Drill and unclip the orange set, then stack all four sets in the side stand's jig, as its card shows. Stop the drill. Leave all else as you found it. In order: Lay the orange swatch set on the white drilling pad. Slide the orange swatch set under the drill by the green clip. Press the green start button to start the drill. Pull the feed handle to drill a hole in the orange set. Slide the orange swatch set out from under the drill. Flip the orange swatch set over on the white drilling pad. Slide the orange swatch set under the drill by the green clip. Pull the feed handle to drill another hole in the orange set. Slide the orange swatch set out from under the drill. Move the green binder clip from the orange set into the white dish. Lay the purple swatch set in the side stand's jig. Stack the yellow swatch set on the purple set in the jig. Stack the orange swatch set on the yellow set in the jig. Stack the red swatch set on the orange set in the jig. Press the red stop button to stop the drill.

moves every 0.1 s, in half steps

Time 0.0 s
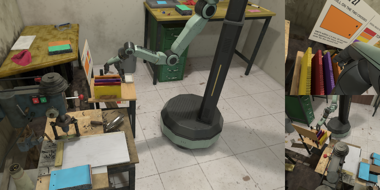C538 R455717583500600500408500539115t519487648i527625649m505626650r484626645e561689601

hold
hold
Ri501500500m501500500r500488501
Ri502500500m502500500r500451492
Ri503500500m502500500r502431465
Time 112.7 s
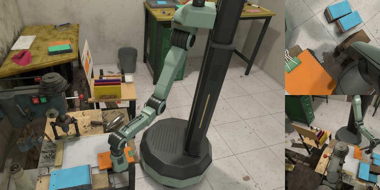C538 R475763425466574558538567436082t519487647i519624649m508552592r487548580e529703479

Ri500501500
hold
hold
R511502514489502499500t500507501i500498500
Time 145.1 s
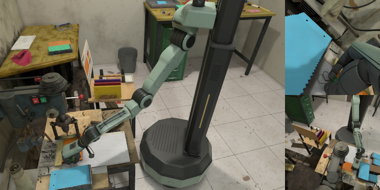C538 R407773428488599508403490478003t520539649i521570650m508552589r487548580e509695484

Ri501496500
Ri501495500
Ri501495500
Rt500502500i500497500
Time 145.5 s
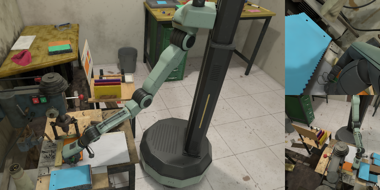C538 R407773428488599508403490478002t520539649i522566651m508552589r487548580e509695484

Rt500506499i500496498m500500499r500500498
Rt500507498i500495497m500499496r500500496
Ri501495498
Rt500507498i501494498m500500496r500500496
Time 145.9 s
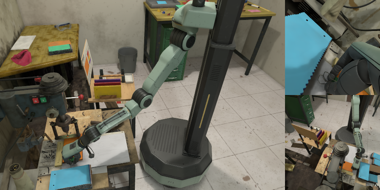C538 R408773428488599508403490478000t520541648i522565650m508552586r487549576e509695484

R500500500m500500496r500500497
Ri501493498m500500496r500500497
R500502500t500507499m500500496r500500497
Rm500500496r500501497
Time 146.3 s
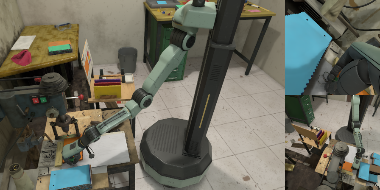C538 R408773428488599508403490478000t520542649i522564650m508552580r487549572e509695484

Ri501493498r500501497
Rm500501497
Rt500508498r500501498
Ri501492497m500501498
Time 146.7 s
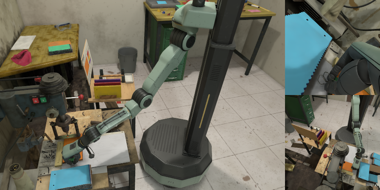C538 R408773428488599508403490478000t520542649i522564650m508553577r487550569e509695484

Rm500501499r499501498
Rm500501499r499501499
hold
R503500500500502500500t500509497i501493498
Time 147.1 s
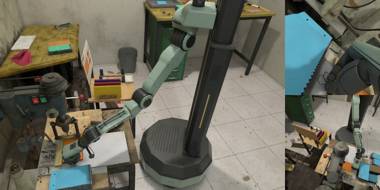C538 R408773428488599508403490478000t520542649i522563650m508554576r486551568e509695484

R522500503497512500500
R546500504494524499500
R569500507493534501500t501508498i501491497
R583498509492542499500t503509497i502490496
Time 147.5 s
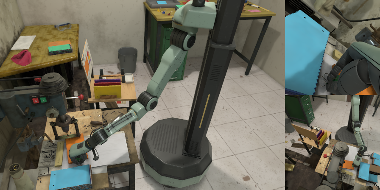C538 R419773429489599505401489499000t516544648i522563650m508554576r486551568e517701486

R590500511492546499500t505510497i502489496
R588500512492546499500t506511497
R588500512495546497500
R588500512498544497500t504511497
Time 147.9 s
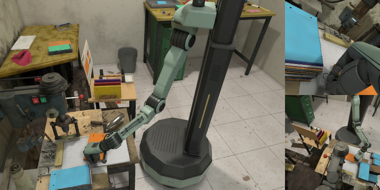C538 R439773431491600502406491533000t518544648i523562650m508554576r486551568e529707488

R590500511500542497500
R588500515500542497500
R579500520500536497500
R568502528502528496500
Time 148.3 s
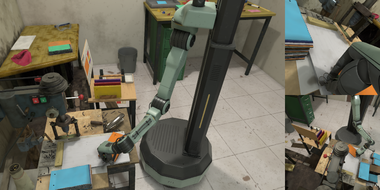C538 R458773434492600504419492558000t518544648i523562650m508554576r486551568e537710488

R552500538502516496500
R536498543500506497500
R528500542
R521500534t503508497i501492497
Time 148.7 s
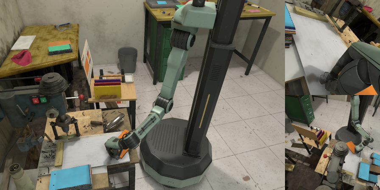C538 R466773443494600504422493562000t520545648i523562650m508554576r486551568e543714496

R512502519t503507498i501494498
Rt502503499i500498499
Rm500500501
Rm500499502r500500501
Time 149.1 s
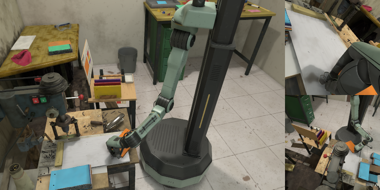C538 R467773444494600504422493562000t520544648i522563650m508554576r486551568e545715498

hold
Rr501499502
Rm500500501
Rt501502500i500498500r500500501
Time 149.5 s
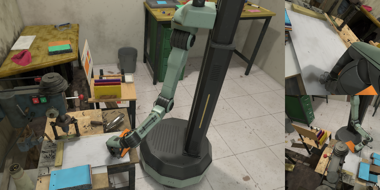C538 R467773444494600504422493562000t520544648i522563650m508553578r487550570e545715498

Rt500499500i500501500m500500499r499501499
Rm500500499
hold
Rt500499500i500501500
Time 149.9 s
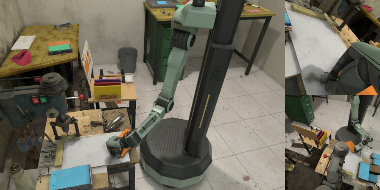C538 R467773444494600504422493562000t520542648i522565650m508553578r486551569e545715498

Rt500498500i499502500
Rt500494500i499507500m500500501r500499501
Rt500491500i498512500m500501504r501498505
Rt500489500i498514500m500500505r501499506
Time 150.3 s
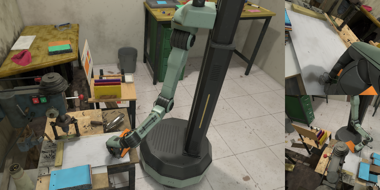C538 R467773444494600504422493562010t519535648i521574650m508554580r486550572e544715498

Rt500488500i498514500r500499507
Rt500488500i499512500m500500503r500499506
Rt500488500i499511500m500500503
Rt500490500i500509500
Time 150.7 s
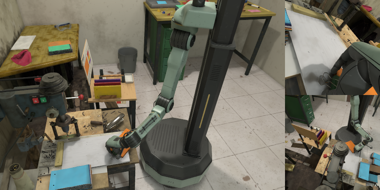C538 R467773444494600504422493562033t519520648i519590650m508553585r486549579e544715498

Rt500495500i500506500m500499505r500500501
Rt500499500
hold
hold
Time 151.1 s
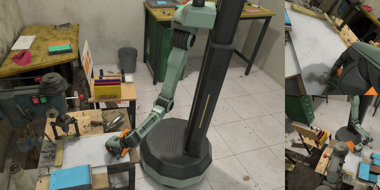C538 R467773444494600504422493562037t519517648i520594650m508552589r486549580e544715498

hold
hold
R500498500
R500486500
